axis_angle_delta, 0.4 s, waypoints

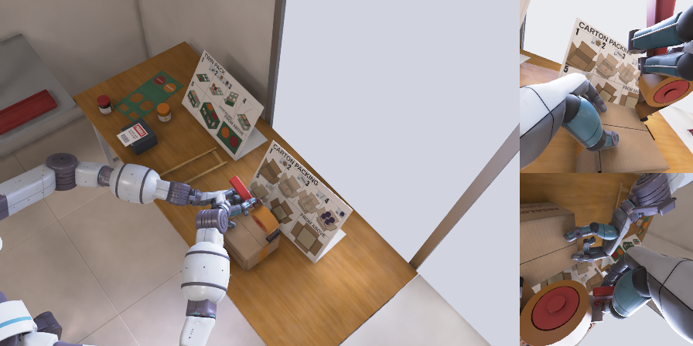R 939 -178 278, 92 -17 -35, -1 89 -46, 18, tips 17 38 153, 30 73 153, 5 79 155. L 914 -153 125, 13 -86 -50, -99 -13 -3, 30, tips 25 -24 153, 22 -94 154, 9 -54 91. Base. Camera 369 -836 1828, 37 39 -84, 78 -63 5

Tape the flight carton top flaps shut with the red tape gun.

right position: 1.0 0.3 0.2; rotation: -0.55 0.81 -0.22 8.0; gripper: 0.3; thumb: 0.4 3.3 -1.2; index: 0.0 -1.4 -0.5; middle: 0.1 -1.8 -0.8
left position: 0.0 -0.1 -0.3; rotation: 0.98 0.09 -0.15 0.2; gripper: 3.3; thumb: -0.4 0.3 0.0; index: 0.0 -0.1 0.0; middle: 0.0 0.0 0.0
